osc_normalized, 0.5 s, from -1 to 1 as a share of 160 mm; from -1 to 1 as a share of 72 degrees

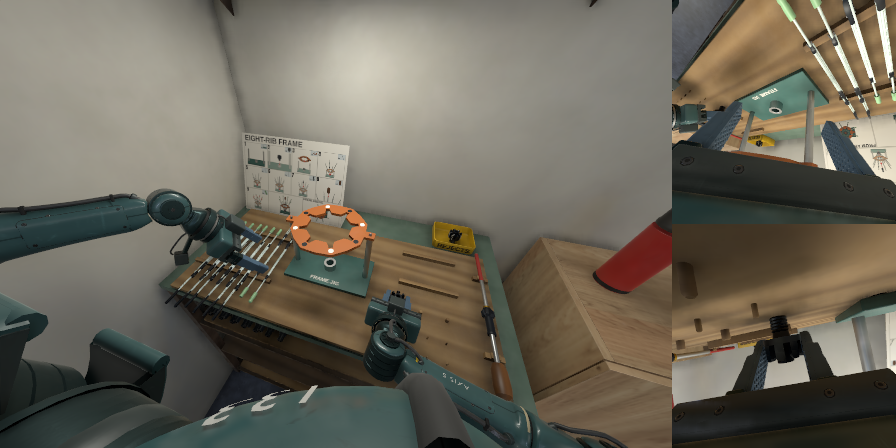R 465 -18 806, 88 -8 -46, 9 100 -1, 39. L 403 329 922, 38 -44 -81, 75 66 0, 96. Base. Head 19 40. Camera 110 28 1328, 72 25 -64, 33 -95 0

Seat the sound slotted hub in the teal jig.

[0.001, 0.007, 0.071, 0.000, 0.000, 0.000, 0.48, 0.000, 0.000, 0.000, 0.000, 0.000, 0.000, -0.75, 0.000, 0.000, 0.000, 0.000, 0.000]
